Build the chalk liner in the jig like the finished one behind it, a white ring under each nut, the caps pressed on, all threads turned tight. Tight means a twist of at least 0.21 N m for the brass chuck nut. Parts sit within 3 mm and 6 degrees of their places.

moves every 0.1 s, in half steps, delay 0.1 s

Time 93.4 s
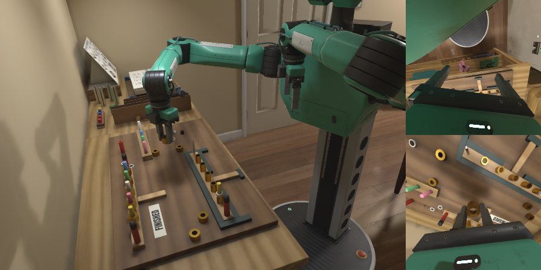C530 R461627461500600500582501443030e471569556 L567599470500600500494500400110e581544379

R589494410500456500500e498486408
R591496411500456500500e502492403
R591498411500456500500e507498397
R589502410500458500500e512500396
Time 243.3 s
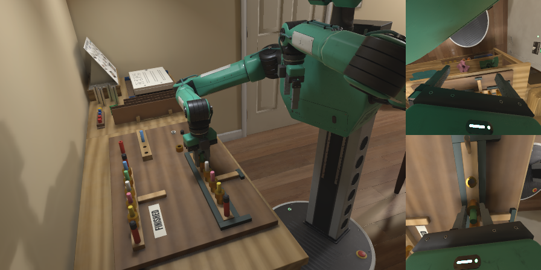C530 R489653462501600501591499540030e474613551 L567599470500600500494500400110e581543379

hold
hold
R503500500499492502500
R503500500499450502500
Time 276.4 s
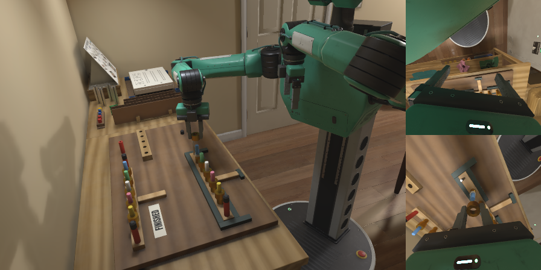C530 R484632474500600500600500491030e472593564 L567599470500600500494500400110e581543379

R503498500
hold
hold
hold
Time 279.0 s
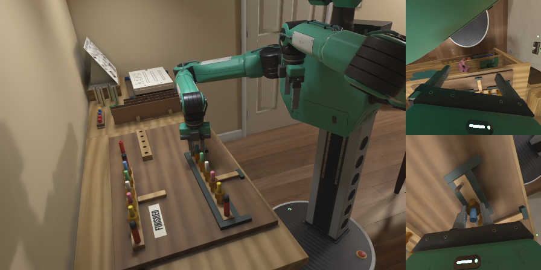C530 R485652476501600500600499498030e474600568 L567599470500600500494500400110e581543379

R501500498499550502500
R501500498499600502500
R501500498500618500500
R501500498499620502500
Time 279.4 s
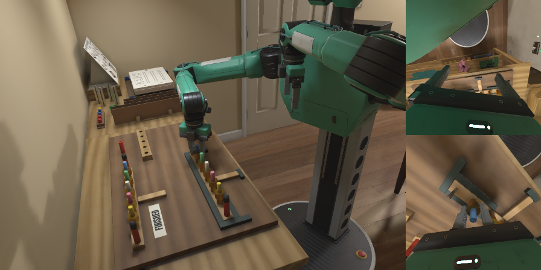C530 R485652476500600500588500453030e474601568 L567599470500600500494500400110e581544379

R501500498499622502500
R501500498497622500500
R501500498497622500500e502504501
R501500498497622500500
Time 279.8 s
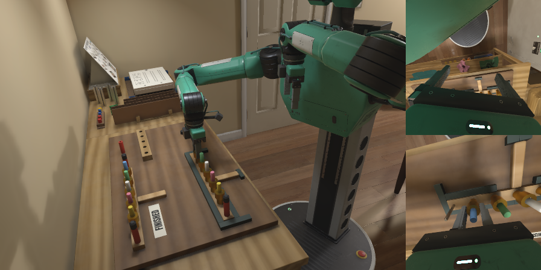C530 R484652476500600501518501402030e475603568 L567599470500600500494500400110e581544379

R501500498497620500500
R501500498497620500500
R501500498497622500500
R501500498497622500500
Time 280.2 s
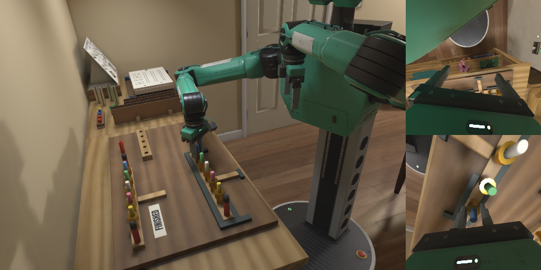C530 R485653476500600501434501425030e475604568 L567599470500600500494500400110e581543379

R501500498497622500500
R501500498496622502500e502506501
R501500498496620502500
R501500498499620502500
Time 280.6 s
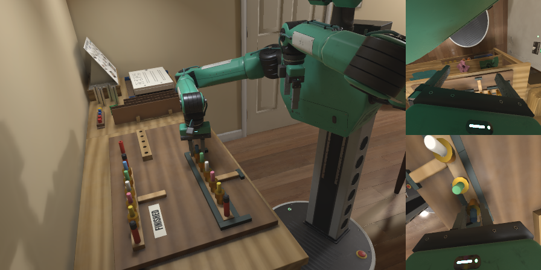C530 R485653476501600500400501505030e475607568 L567599470500600500494500400110e581543379

R501500498499622502500
R501500498499622502500
R501498498499622502500
R501498498499622502500
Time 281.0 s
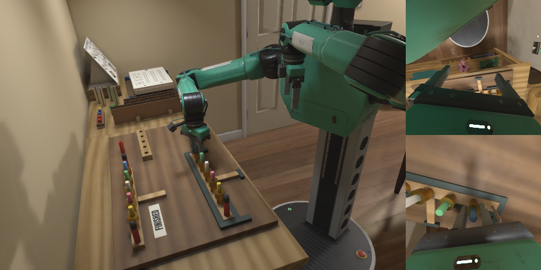C530 R485653476501600500441500581030e476609567 L567599470500600500494500400110e581544379

R501498498499620502500
R501498498499620502500e503508497
R501498498499622502500
R501498498497622500500
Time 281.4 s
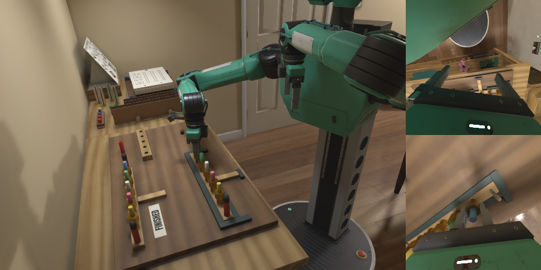C530 R485653476500600501527499596030e477612567 L567599470500600500494500400110e581543379

R501498498497620500500
R501498498499612502500
R501498498499572502500
R501498498499530502500
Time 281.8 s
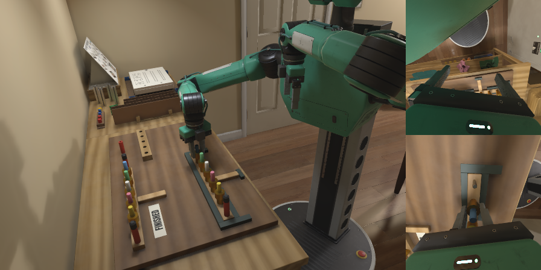C530 R485653476501600501590499544030e477615566 L567599470500600500494500400110e581543379

hold
hold
R501498498499500502510
R501498498499500502508
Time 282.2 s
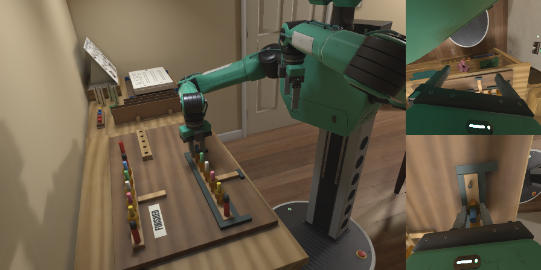C530 R485653476501600501592499538030e478615566 L567599470500600500494500400110e581543379

hold
hold
R502498501499490502500
R502498501500450500500
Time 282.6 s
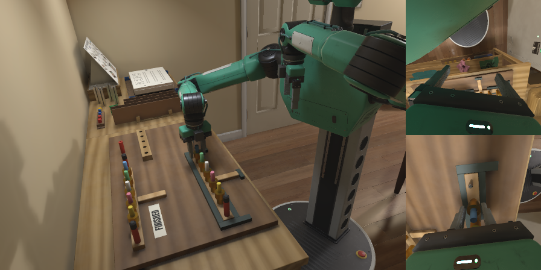C530 R484653476500600500592500539038e478615566 L567599470500600500494500400110e581543379

R503498500502406501500
R503498500502384501500e493482502
R503498500502380501500
R503496500500380500500
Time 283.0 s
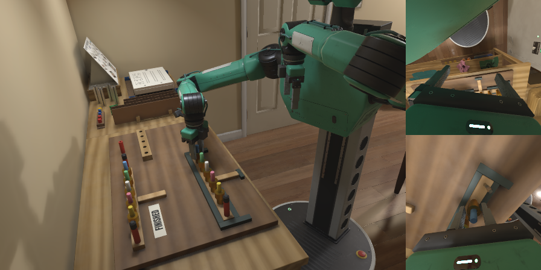C530 R484653476500600500546500589038e477613567 L567599470500600500494500400110e581543379

R503496500500380500500
R503498500502380501500
R503500500502380501500
R503498500500380500500
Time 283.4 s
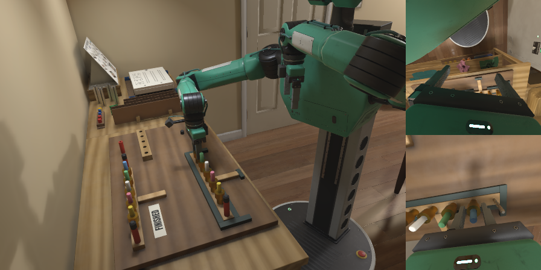C530 R484653476500600500459500591038e476610567 L567599470500600500494500400110e581543379

R503498500500380500500
R503498500502380501500e496484499
R503498500502380501500
R503496500500382500500
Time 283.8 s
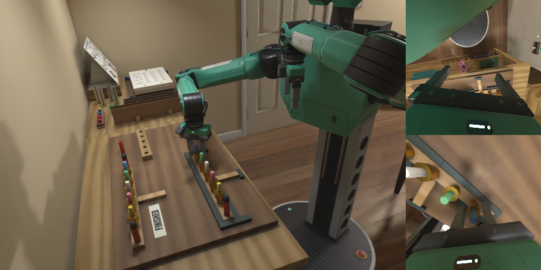C530 R484653476500600500403500524038e476608567 L567599470500600500494500400110e581543379

R503498500500382500500
R503498500502380501500
R503498500502380501500
R503498500500380500500
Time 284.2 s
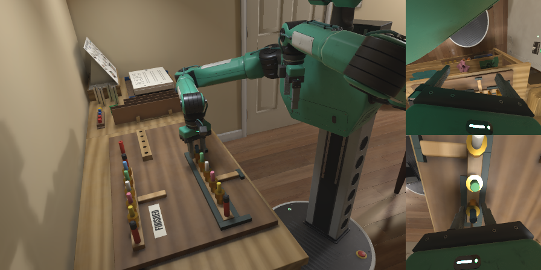C530 R484653476500600500420500440038e475606568 L567599470500600500494500400110e581543379

R503498500500384500500
R503498500502410501500
R502496501502440501482
R503498500500468500500
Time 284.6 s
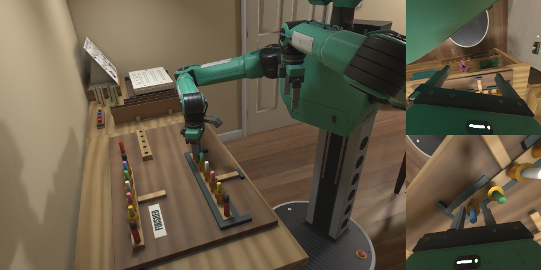C530 R484653476500600500483500402038e475604568 L567599470500600500494500400110e581543379

R503498500
hold
R503498500500508500500e498494499
R503498500500550500500
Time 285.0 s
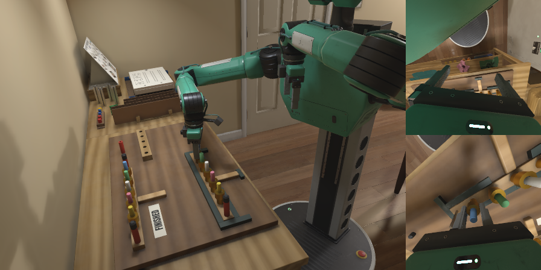C530 R484653476500600500491500400030e475604568 L567599470500600500494500400110e581543379

R503498500498596499500
R503498497498616499500
R503498497497620500500
R503498497497620500500
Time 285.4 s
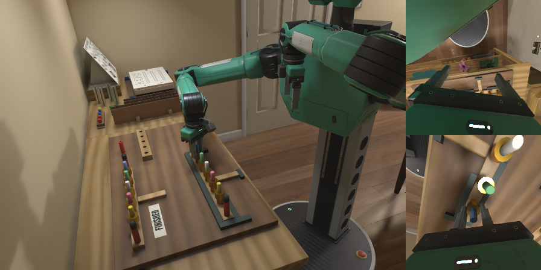C530 R484653476500600501430501429030e475605568 L567599470500600500494500400110e581543379

R503498497497620500500
R503498497497620500500e502506501
R501498496497620500500
R501498496496620502500
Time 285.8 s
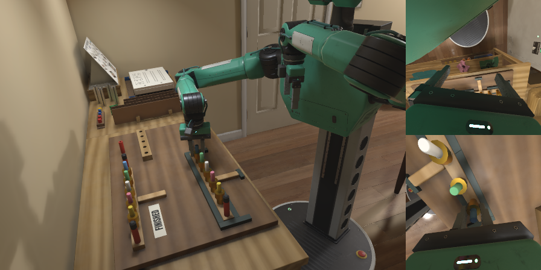C530 R485653476501600501401501511030e475607567 L567599470500600500494500400110e581543379

R500498497496620502500
R500498497497620500500
R500498497499620502500
R500498497499620502500
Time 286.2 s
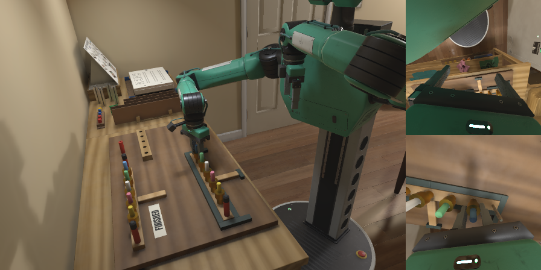C530 R485653476501600501447500585030e476609567 L567599470500600500494500400110e581543379

R500498497499620502500e501508498
R498498499499620502500
R498498499499620502500
R498498499499620502500
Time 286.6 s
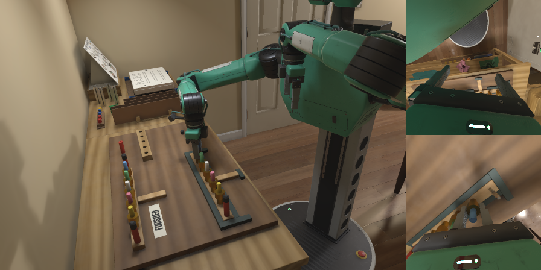C530 R485653476501600501533499594030e477612567 L567599470500600500494500400110e581543379

R498498499499616502500
R498498499499598502500
R500498500499574502500
R500498500499540502500
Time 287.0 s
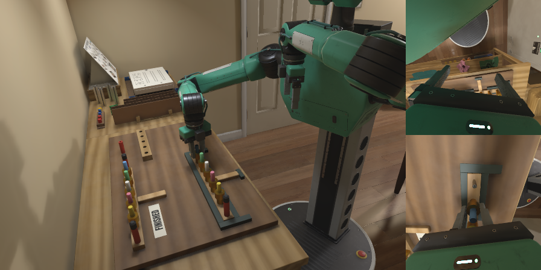C530 R485653476501600501590499544030e477615566 L567599470500600500494500400110e581543379

hold
R500498500499502502500
hold
hold
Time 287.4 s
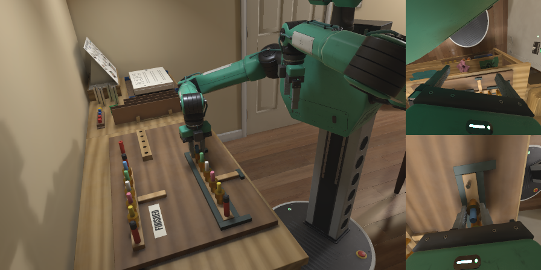C530 R485653476501600501594499533030e478616566 L567599470500600500494500400110e581543379

R500498500497500503510
R500498500497500503508
R500498500499498502500
hold
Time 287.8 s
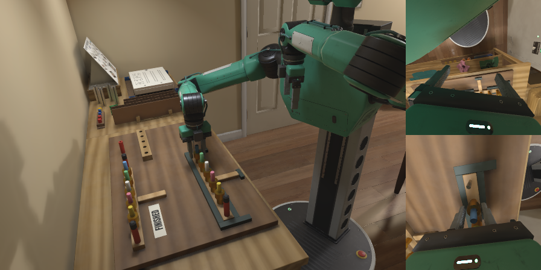C530 R484653476500600500594500533038e478615567 L567599470500600500494500400110e581543379

R503498500502492501500
R503498500502450501500
R503498500500404500500
R503498500500384500500e493480505
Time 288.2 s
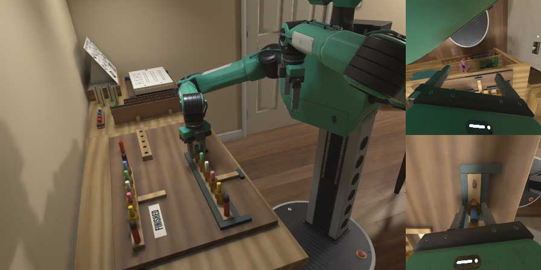C530 R484653476500600500583500556038e478615566 L567599470500600500494500400110e581543379

R503498500500382503500
R503496500500380503500
R503496500502380501500
R503498500502380501500
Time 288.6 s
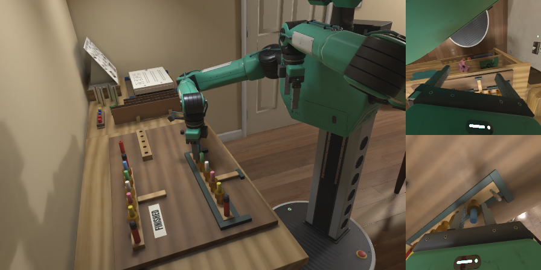C530 R484653476500600500508500600038e477611567 L567599470500600500494500400110e581543379

R503498500500380500500
R503498500500380500500
R502498501502380501500
R503498500502380501500
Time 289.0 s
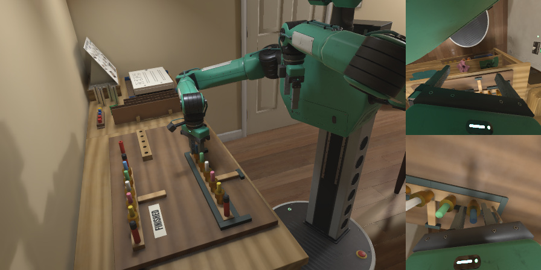C530 R484653476500600500427500568038e476609568 L567599470500600500494500400110e581543379

R503498500502382501500e497488497
R503498500502382501500
R503498500500380500500
R503498500500380500500
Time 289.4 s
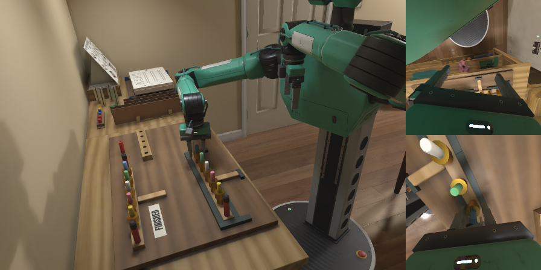C530 R484653476500600500401500486038e476607568 L567599470500600500494500400110e581543379

R503498500502380501500
R503498500502380501500e496484499
R503498500502380501500
R503496500502380501500
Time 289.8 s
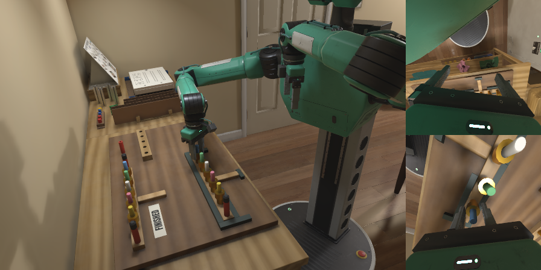C530 R484653476500600500450500414038e475604568 L567599470500600500494500400110e581543379

R503498500502384501500
R503498500500402500500
R503498500501424498482
R503498500500458500500
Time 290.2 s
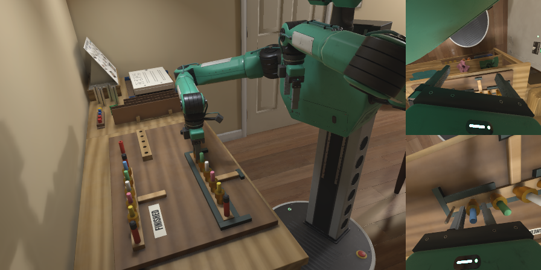C530 R484653476500600500526500403038e475603568 L567599470500600500494500400110e581543379

R503498500500486500500
hold
hold
hold
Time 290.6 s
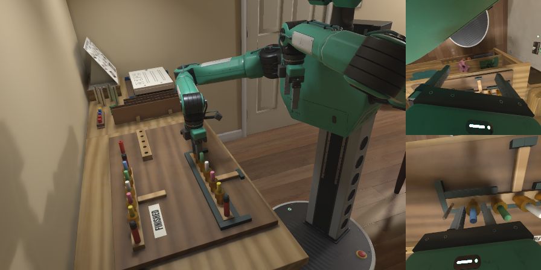C530 R484653476500600500537500407032e475602568 L567599470500600500494500400110e581543379

hold
hold
R503498500500508500500
R503498500500550500500
R503498500500594500500
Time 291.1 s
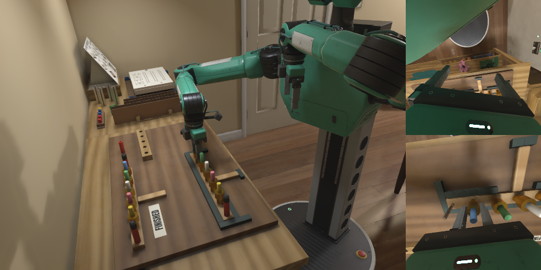C530 R484653476500600500535500406030e475603568 L567599470500600500494500400110e581543379

R503498500500616500500
R503498500500620500500
R503498497497620500500e501504496
R503498497497620500500
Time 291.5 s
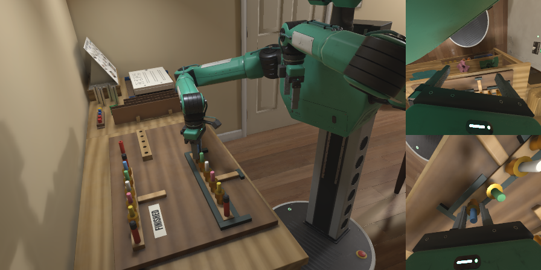C530 R484653476500600500458500409030e475605568 L567599470500600500494500400110e581543379

R503498497497620500500
R503498497497620500500
R503498497497620500500
R501498496499620502500
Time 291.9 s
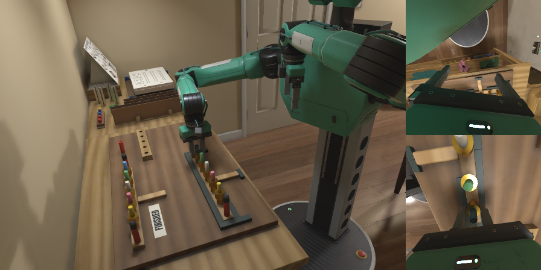C530 R485653476500600500403501476030e475606568 L567599470500600500494500400110e581543379

R501498496499620502500
R500498497499620502500e500504500
R500498497499620502500
R500498497499620502500
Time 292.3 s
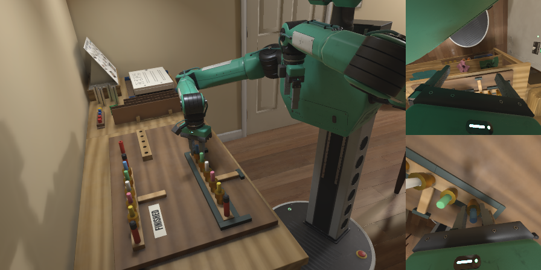C530 R485653476500600501421500561030e476608567 L567599470500600500494500400110e581543379

R500498497497620500500
R500498497497620500500
R500498497499620502500
R498498499499620502500
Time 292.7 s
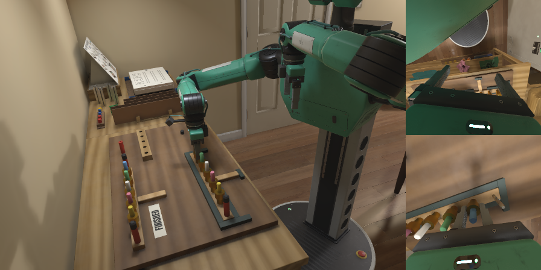C530 R485653476501600501498499600030e476611567 L567599470500600500494500400110e581543379

R498498499499620502500
R498498499499616502500
R498498499497600503500
R498498499497576503500e502504501
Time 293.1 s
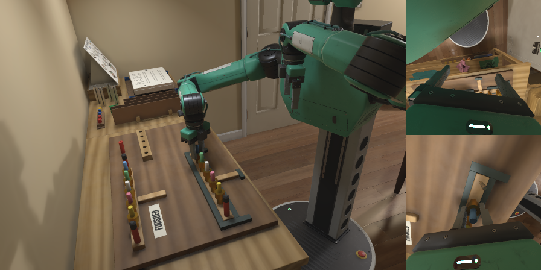C530 R485653476501600501576499565030e477614566 L567599470500600500494500400110e581543379

R500498500499544502500
hold
hold
hold
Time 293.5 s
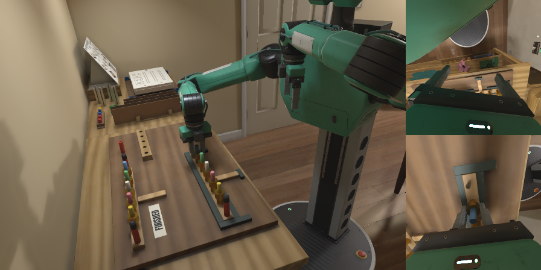C530 R485653476501600501594499533030e478615566 L567599470500600500494500400110e581543379

R500498500499500502510
R500498500499500502508
hold
hold
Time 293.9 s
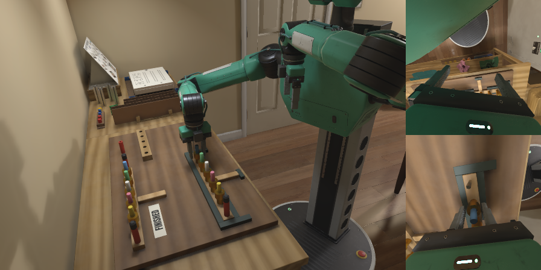C530 R484653476500600500595499532038e478615566 L567599470500600500494500400110e581543379

R503496500499472502500
R503496500499424502500
R503498500502392501500
R503498500502382501500
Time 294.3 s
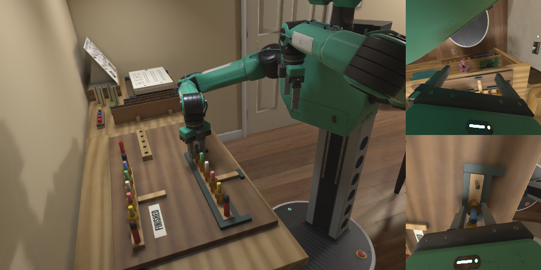C530 R484653476500600500576500565038e478614567 L567599470500600500494500400110e581543379

R503498500502380501500
R503498500502380501500
R503498500502380501500
R503498500500380500500
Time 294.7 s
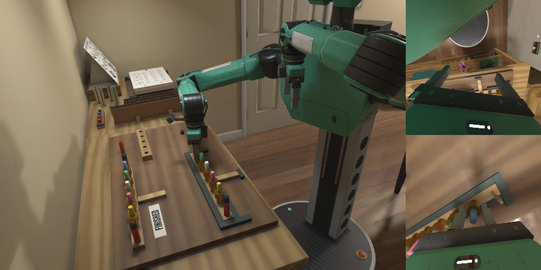C530 R484653476500600500497500600038e477612567 L567599470500600500494500400110e581543379

R503498500500380500500e496484502
R502496501502380501500
R503496500502380501500
R503498500500380500500
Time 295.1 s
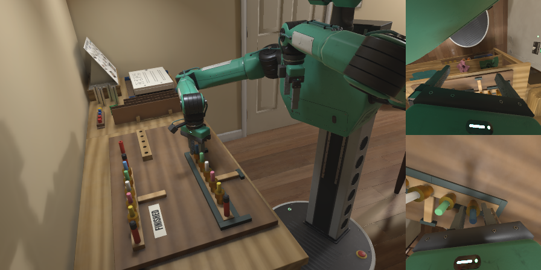C530 R484653476500600500420500560038e476609567 L567599470500600500494500400110e581543379

R503498500500382500500
R503498500502382501500
R503498500502380501500
R503498500500380500500e497486497
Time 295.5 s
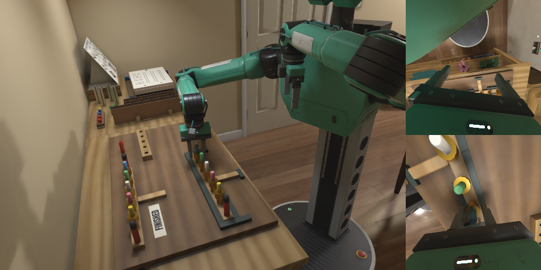C530 R484653476500600500403500475038e476607568 L567599470500600500494500400110e581543379

R503498500500380500500
R503498500502380501500
R503498500502380501500
R503498500502380501500
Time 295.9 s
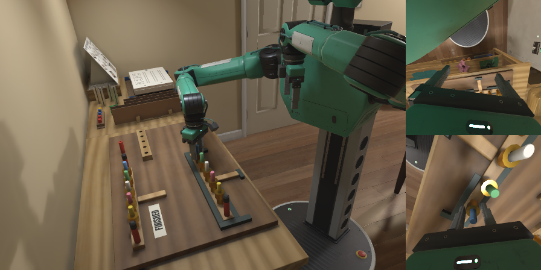C530 R484653476500600500459500409038e475604568 L567599470500600500494500400110e581543379

R502498501500392500500
R503498500500412500500
R503498500500442500482
R503496500502474501500
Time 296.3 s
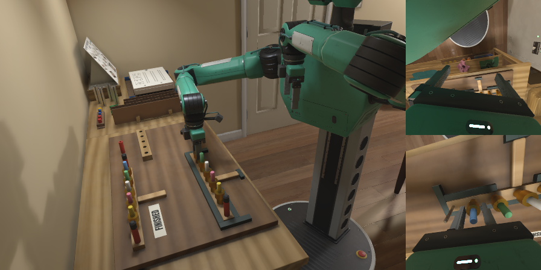C530 R484654476500600500531500405038e475603568 L567599470500600500494500400110e581543379

hold
R503498500500500500500
R503498500500526500500
R503498500500574500500e500502497
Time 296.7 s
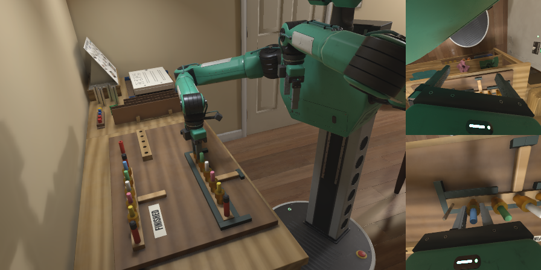C530 R484653476500600500535500406030e475603568 L567599470500600500494500400110e581543379

R503498500500608500500
R501498498498618499500
R501498498497620500500
R503498497497620500500
